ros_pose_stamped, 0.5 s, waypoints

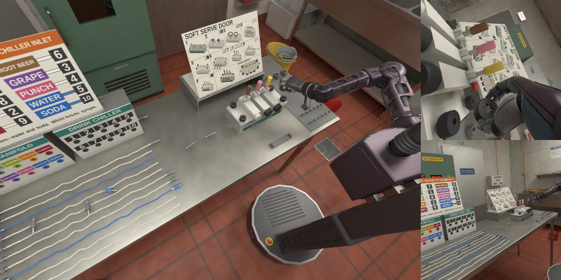R 552 34 975, 61 -7 -79, 62 65 43, 34, tips 13 16 104, 20 63 105, 5 63 105, -8 36 47, -18 35 43. Base. Camera -60 638 1703, 48 -18 -86, -29 -96 4
pose: {position: {x: 0.5519, y: 0.0338, z: 0.9750}, orientation: {x: 0.404, y: 0.855, z: 0.107, w: 0.309}}
gripper: {position: 0.0339}
thumb: {thumb_x: 0.0126, thumb_y: 0.0162, thumb_z: 0.1044}
index: {index_x: 0.0205, index_y: 0.0625, index_z: 0.1052}
middle: {middle_x: 0.0054, middle_y: 0.0628, middle_z: 0.1053}
ring: {ring_x: -0.0085, ring_y: 0.0356, ring_z: 0.0470}
little: {little_x: -0.0183, little_y: 0.0352, little_z: 0.0428}
base: {forward: 0.0000, left: 0.0000, turn_left: 0.000}

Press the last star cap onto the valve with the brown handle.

pose: {position: {x: 0.4845, y: 0.1108, z: 0.9990}, orientation: {x: 0.180, y: 0.861, z: 0.099, w: 0.465}}
gripper: {position: 0.0194}
thumb: {thumb_x: 0.0164, thumb_y: 0.0501, thumb_z: 0.0915}
index: {index_x: 0.0179, index_y: 0.0441, index_z: 0.1003}
middle: {middle_x: 0.0049, middle_y: 0.0445, middle_z: 0.0984}
ring: {ring_x: -0.0087, ring_y: 0.0353, ring_z: 0.0471}
little: {little_x: -0.0175, little_y: 0.0342, little_z: 0.0437}
